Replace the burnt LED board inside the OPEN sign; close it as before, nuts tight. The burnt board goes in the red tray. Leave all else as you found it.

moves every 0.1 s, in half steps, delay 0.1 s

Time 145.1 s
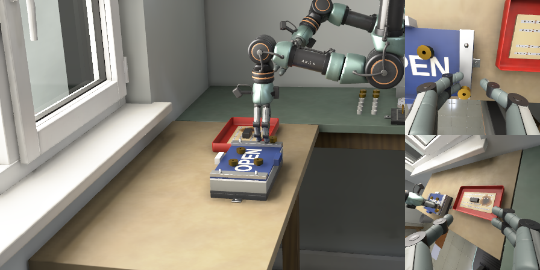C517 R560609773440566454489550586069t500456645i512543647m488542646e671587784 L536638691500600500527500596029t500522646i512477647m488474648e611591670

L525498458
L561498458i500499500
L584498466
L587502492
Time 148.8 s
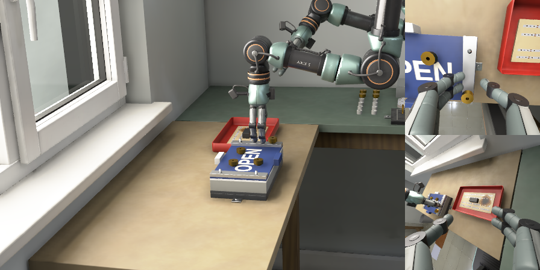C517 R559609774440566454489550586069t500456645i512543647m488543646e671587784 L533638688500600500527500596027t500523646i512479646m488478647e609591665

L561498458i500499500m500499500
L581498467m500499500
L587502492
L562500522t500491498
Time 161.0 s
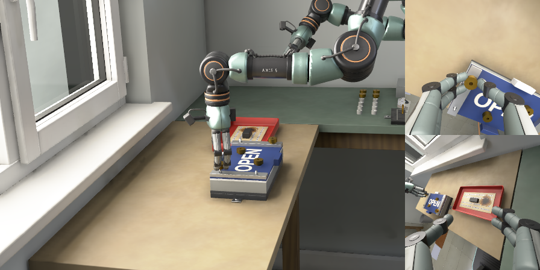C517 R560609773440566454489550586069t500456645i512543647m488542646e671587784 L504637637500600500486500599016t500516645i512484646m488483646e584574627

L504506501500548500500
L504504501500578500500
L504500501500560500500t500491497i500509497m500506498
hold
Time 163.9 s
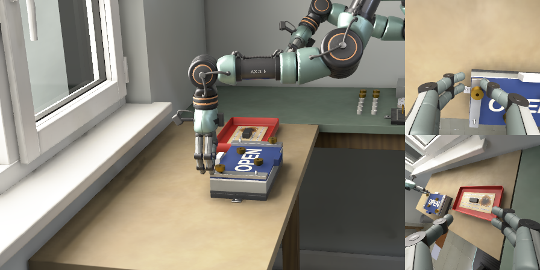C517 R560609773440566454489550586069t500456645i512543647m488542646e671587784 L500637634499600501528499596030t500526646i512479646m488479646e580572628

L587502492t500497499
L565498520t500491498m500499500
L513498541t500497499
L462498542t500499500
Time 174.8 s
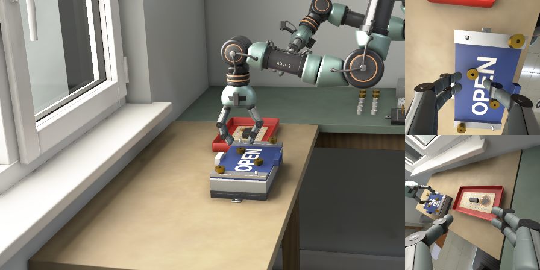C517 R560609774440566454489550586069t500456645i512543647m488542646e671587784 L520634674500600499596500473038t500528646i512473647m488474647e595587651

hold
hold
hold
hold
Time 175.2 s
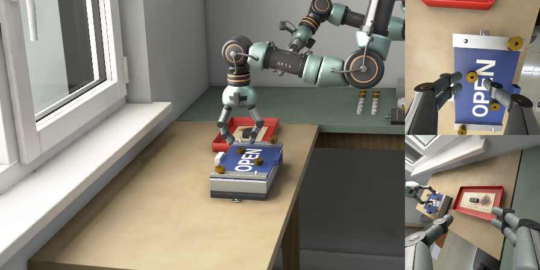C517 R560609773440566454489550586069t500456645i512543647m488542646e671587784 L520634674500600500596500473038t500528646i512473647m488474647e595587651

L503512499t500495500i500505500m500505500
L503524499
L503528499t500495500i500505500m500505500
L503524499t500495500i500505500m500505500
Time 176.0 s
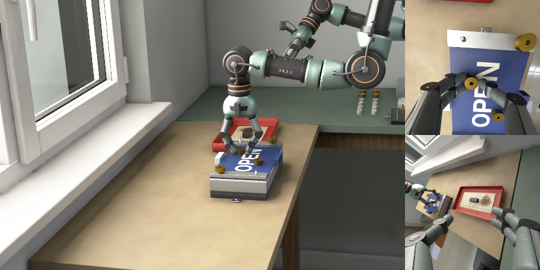C517 R560609774440566454489550586069t500456645i512543647m488542646e671587784 L520641673500600500596500473020t500519646i512482647m488482647e596587652

L502498501500496500500t500499500i500506500m500501500
Lt500495498i500504498m500504498
L500500500502498501500t500490496i500507497m500507497
L503496499502496501500t500485494i500509496m500510496
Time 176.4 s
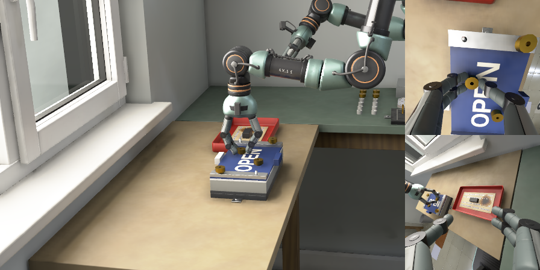C517 R560609774440566454489550586069t500456645i512543647m488542646e671587784 L520641674500600500597500475017t500518646i512484647m488484647e596587652

L503480499
L502464501500492500500i500510496m500510496
L501466509500458500500
L502478520500418500500
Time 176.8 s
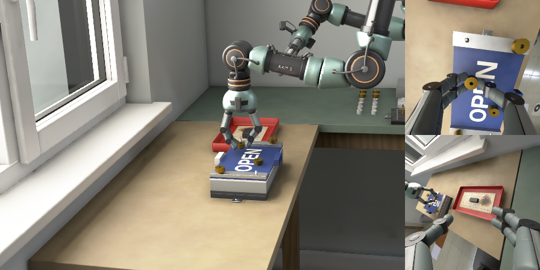C517 R560609773440566454489550586069t500456645i512543647m488542646e671587784 L520636674500600500598500483015t500517645i512484647m488484646e596587651

L502488532500400500500
L501496539500398500500
L502498543500396500500
L501498545500398500500
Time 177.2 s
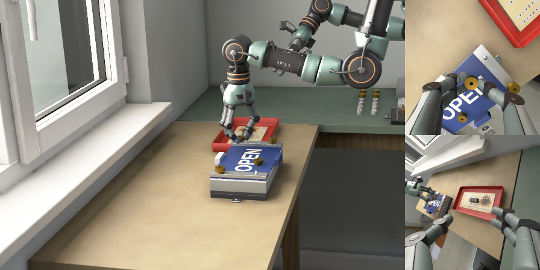C517 R560609774440566454489550586069t500456645i512543647m488542646e671587784 L520635681500600500584500554015t500517645i512484646m488484646e596588657

L501498545500396500500
L503498539500398500500
L502504532500398500500
L500508523500404500500
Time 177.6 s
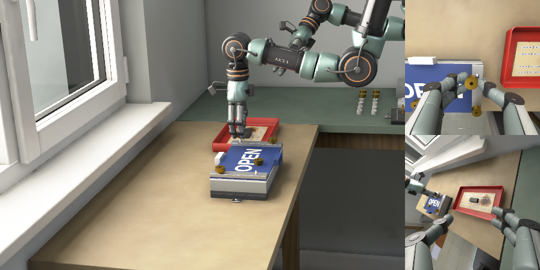C517 R560609774440566454489550586069t500456645i512543647m488542646e671587784 L520635690500600500522500597015t500517645i512484646m488484646e596588668

L502504513502440501500
L503500503502478501500
hold
hold
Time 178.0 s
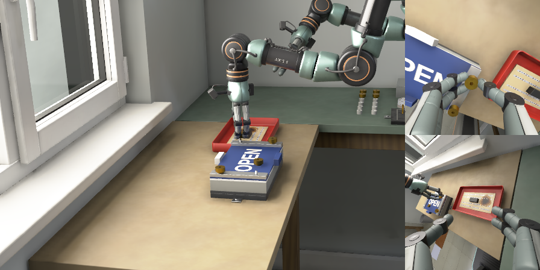C517 R560609774440566454489550586069t500456645i512543647m488542646e671587784 L520636693500600500485500599015t500517645i512484646m488484646e596588671

hold
hold
hold
L501498498
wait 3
L503500499
L503502499
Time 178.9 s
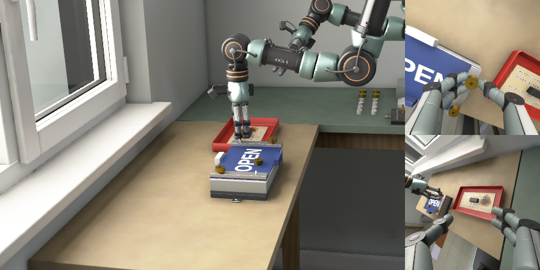C517 R560609774440566454489550586069t500456645i512543647m488542646e671587784 L520636693500600500486500599015t500517645i512484646m488484646e596588670

L503506499
L503508499500508500500
L503506499498548499500
L503504499500580500500
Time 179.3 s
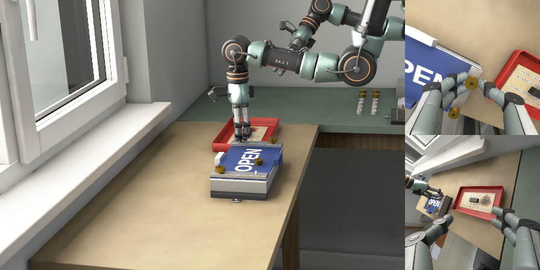C517 R560609774440566454489550586069t500456645i512543647m488542646e671587784 L520637692500600500488500599015t500517645i512484646m488484646e596588670

L503502499500558500500
hold
hold
hold
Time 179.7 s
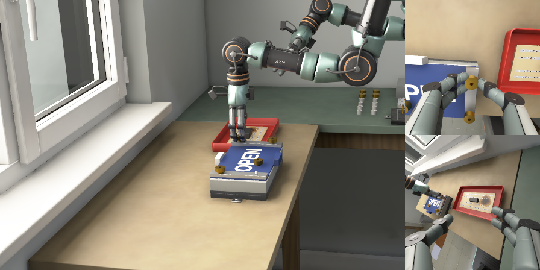C517 R560609774440566454489550586069t500456645i512543647m488542646e671587784 L520638693500600500527500596015t500517645i512485646m488485646e596588671

L501500498500502500500t500493498i500505499m500505499
Lt500501500i500501500m500501500
L501500498500504500500t500502500i500498500m500498500
L496500501t500502500i500497500m500497500
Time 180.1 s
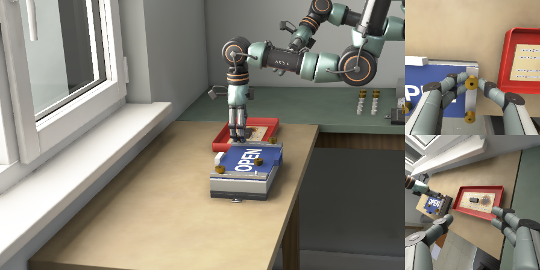C517 R560609774440566454489550586069t500456645i512543647m488542646e671587784 L520638692500600500528500596017t500518646i512484647m488484646e596588671

L466498507500498500500t500503500i500496500m500496500
L440494509i500496500m500496500
L464494494502498501500
L512496472t500501500i500498500
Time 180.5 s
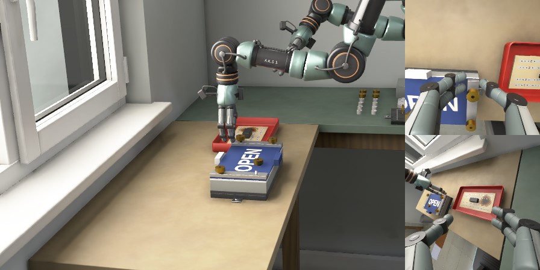C517 R560609774440566454489550586069t500456645i512543647m488542646e671587784 L512638694500600500528500596024t500521646i512480646m488480646e589586672

L558498461499498502500
L584496466i500499500
L590500491t500497499
L563500520t500491497
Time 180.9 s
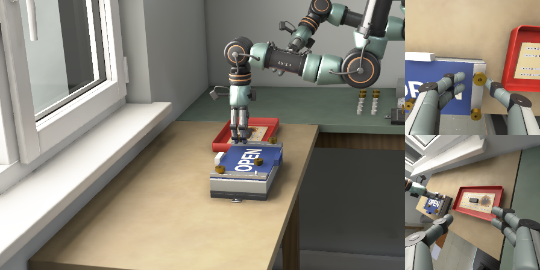C517 R560609774440566454489550586069t500456645i512543647m488543646e671587784 L524638688500600500527501596031t500527647i512479647m488479646e598589666

L512500540t500497499
L460500541
L427500538t500501500
L414498536
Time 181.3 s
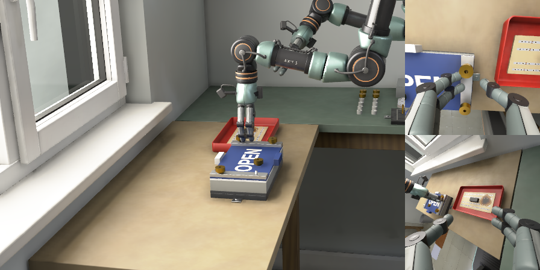C517 R560609773440566454489550586069t500456645i512543647m488542646e671587784 L524638694500600499526501596030t500522645i512470648m488479646e601589673

L432498508i500510498
L460498480i500504499m500511498
L495496460i500501500m500504499
L526496456m500501500
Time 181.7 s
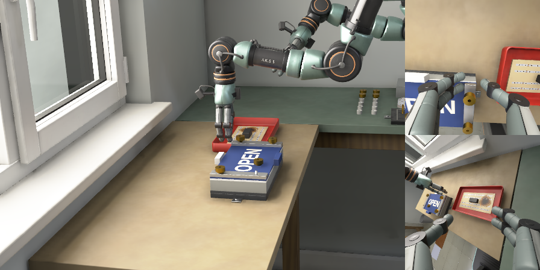C517 R559609774440566454489550586069t500456645i512543647m488542646e671587784 L511638695500600499527501596027t500523645i512479646m488478646e588586674

L559498459
L581498469
L585502491t500496499
L563500520t500490498
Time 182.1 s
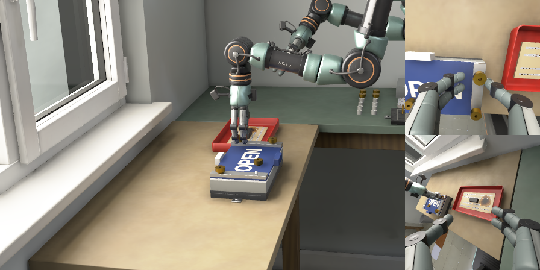C517 R560609774440566454489550586069t500456645i512543647m488543646e671587784 L524638688500600500527500596032t500527646i512479647m488479647e598589666

L510500539t500496500
L462500542t500499500
L430500537
L414498536
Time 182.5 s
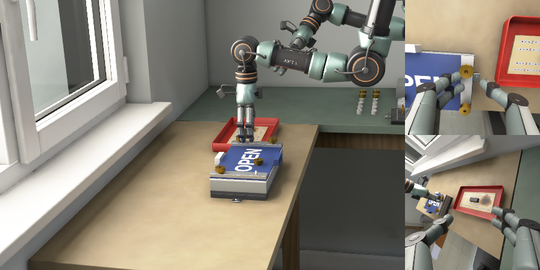C517 R560609773440566454489550586069t500456645i512543647m488542646e671587784 L524638694500600499526501596030t500522645i512470648m488479647e601589672

L431498510i500510498
L458496481i500504499m500511498
L493498459i500501500m500505499
L526496456m500501500
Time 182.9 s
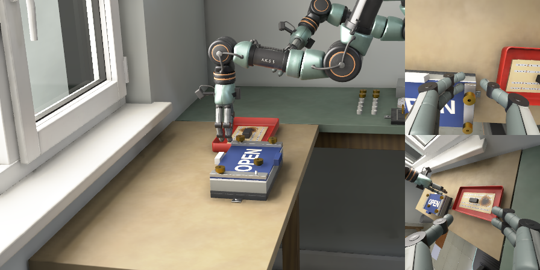C517 R559609774440566454489550586069t500456645i512543647m488542646e671587784 L511638695500600499527501596027t500522645i512479646m488478647e588586674

L561498458
L581498469
L585502491
L560500521t500491498
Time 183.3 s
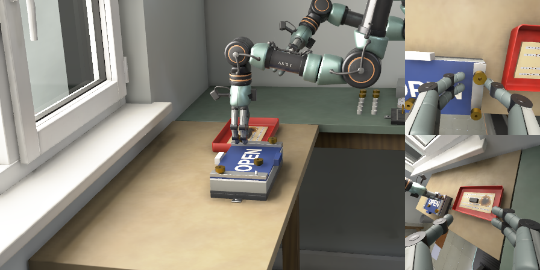C517 R560609774440566454489550586069t500456645i512543647m488542646e671587784 L524638688500600500527500596031t500527646i512479647m488479647e598589666

L510500539
L463500540t500499500
L430500537
L415498536
